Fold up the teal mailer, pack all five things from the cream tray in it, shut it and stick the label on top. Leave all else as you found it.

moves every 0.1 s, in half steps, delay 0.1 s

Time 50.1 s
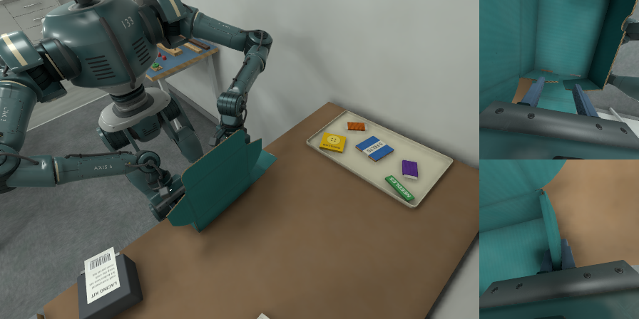C548 R442668337532588465429499430010e366584326 L483652380494600492433502574055e508592456

R500508500498500498490
R500510502498502498500 L504502502502500500492
R493510507500510498500 L524496521502502502500
R487510513500518498500 L542498537502502502500
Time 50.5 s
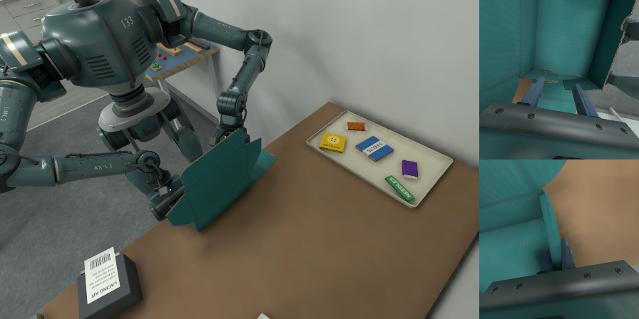C548 R442668337533588465429498430009e366584326 L483652380494600492433502574056e508592456

R487510513 L537528534502502502500
R493510507 L515560514
R496510502500502500500 L478550480
L452518461500498500494
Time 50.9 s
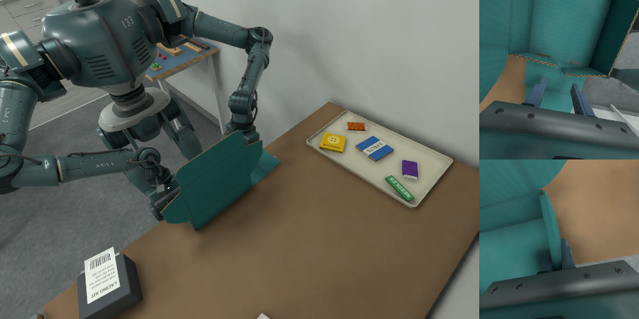C548 R441668339531587462423499436009e366585327 L490658386493600494434500575047e509593463

L473496487493476505500
L507488527489454513493
L531486552484442516500e516490600
L532484556484440518493e511482606
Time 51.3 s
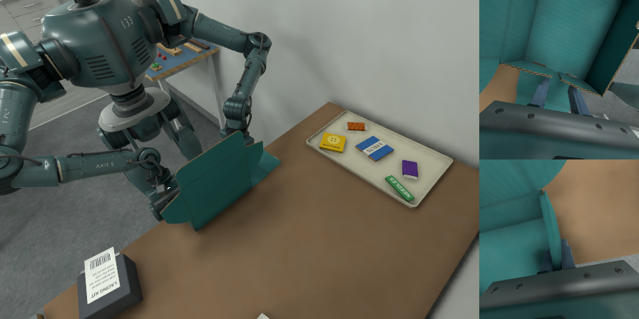C548 R441668339530587462423499436009e367585327 L485659385490599488422500563034e508596464

L534484556486438519500
L534488556486438521493
L534494554488440523500
L535500552491442525494
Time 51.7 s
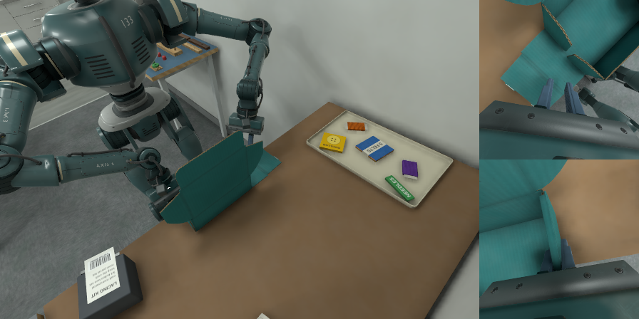C548 R441668339530587462423499436009e367585327 L492656397486595471403493523020e509592486

L535506550493444529500
L535512550493444531494
L535516548494446534500
L535520548494446536493
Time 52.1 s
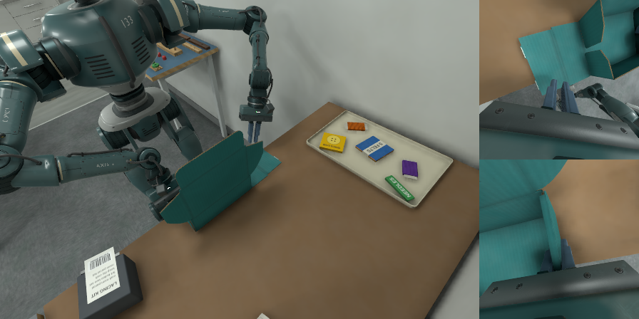C548 R441668339530587462423499436009e367585327 L499657408482589458406472482007e506587503

L537524546494446536500
L534530544496450534500
L521554528497466524500
L505580511499482512500
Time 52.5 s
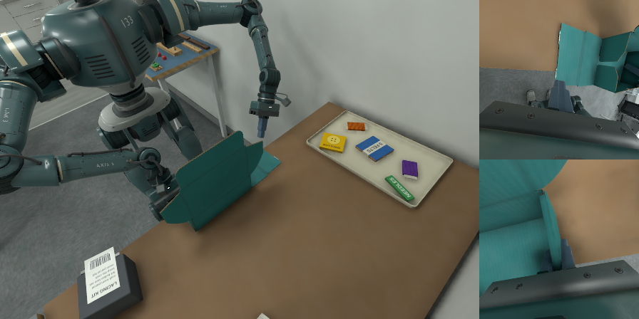C548 R440668339530587462423499436009e367585327 L507663418478581446433447448000e503584512

L487580493500492504500
L478564482
L471536475e505524474
L471512475
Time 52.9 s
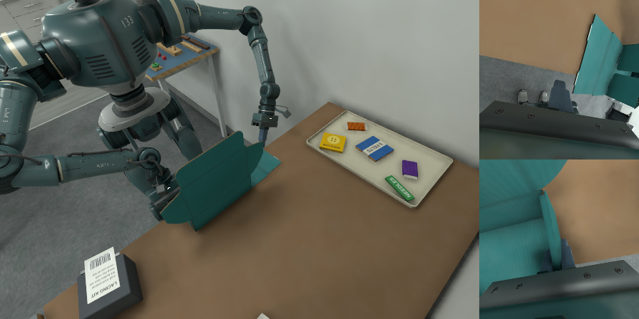C548 R440668339530587462423499436009e367585327 L505677417478580444437444445000e503591508

L480484482
L489464489500500502500
L494438483498500504500
L497424474494500503500
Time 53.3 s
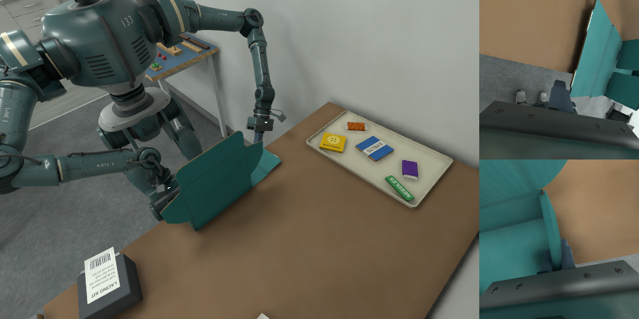C548 R440668339530587462423499436009e367585327 L501676414478580444437445445000e504590507

L507428454492498501500
L515440437488494501514
L518446427486492501512
L514448427488492499526
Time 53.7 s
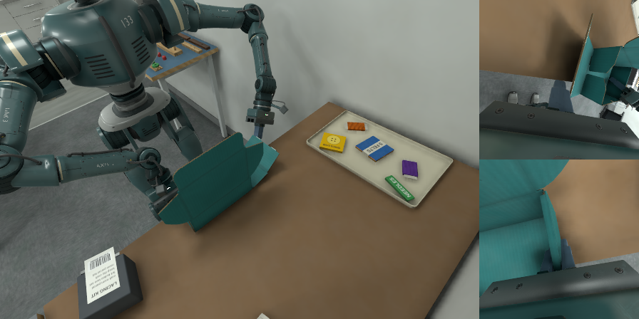C548 R440668339530587462422499437009e367585327 L502661405479576439439441447000e505588506

L501450436492494497500
L486454442494496497524
L477464451498498498500
L474474461500498496520
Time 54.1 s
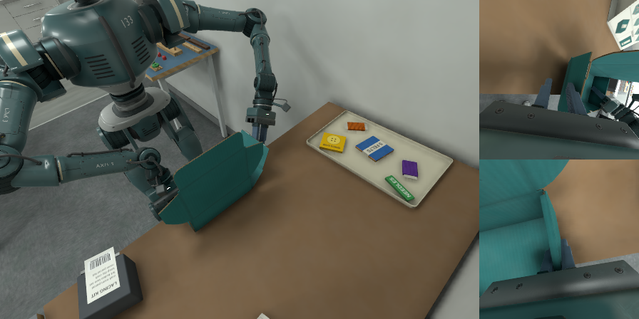C548 R440668339530587462422499437009e367585327 L502650391483572433441438448033e507590500

L471482467503498492500e509502471
L471490471505498490519
L467498468505498488500
L461506466507498487510
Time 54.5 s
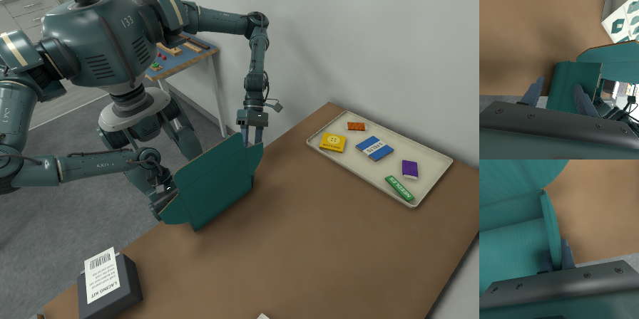C548 R440668339530587462422499437009e367585327 L496646383489575435438443446066e509592491

L456514461510498485500
L452524459510498483500
L456538463514498477500
L465548470519498472486
